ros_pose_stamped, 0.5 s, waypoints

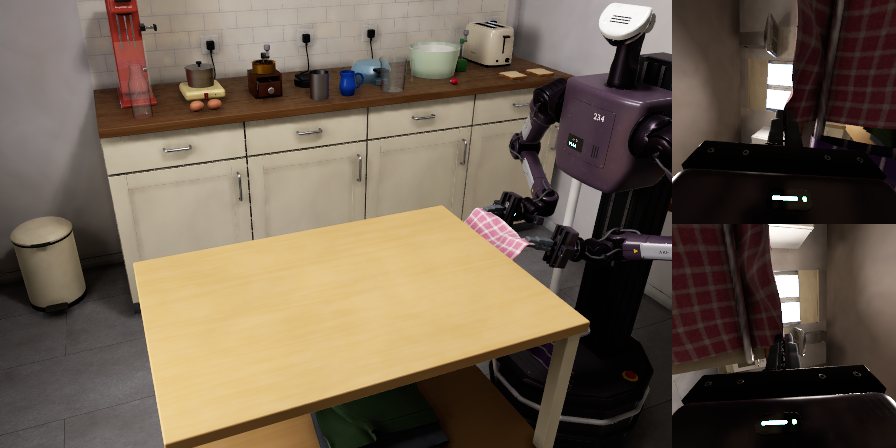R 363 -93 814, 94 23 26, -26 0 96, 2. L 360 106 814, 95 -20 25, 26 1 -97, 2. Base. Camera 1345 1200 1597, -32 -82 -47, -93 36 0
right_pose: {position: {x: 0.3633, y: -0.0933, z: 0.8143}, orientation: {x: 0.361, y: 0.491, z: 0.607, w: 0.510}}
right_gripper: {position: 0.0019}
left_pose: {position: {x: 0.3598, y: 0.1056, z: 0.8135}, orientation: {x: -0.373, y: 0.486, z: -0.598, w: 0.517}}
left_gripper: {position: 0.0019}
base: {forward: 0.0000, left: 0.0000, turn_left: 0.000}

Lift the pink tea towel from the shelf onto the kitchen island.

right_pose: {position: {x: 0.3634, y: -0.0932, z: 0.9371}, orientation: {x: 0.362, y: 0.491, z: 0.607, w: 0.509}}
right_gripper: {position: 0.0000}
left_pose: {position: {x: 0.3602, y: 0.1057, z: 0.9366}, orientation: {x: -0.373, y: 0.486, z: -0.598, w: 0.517}}
left_gripper: {position: 0.0000}
base: {forward: 0.0000, left: -0.0002, turn_left: 0.000}
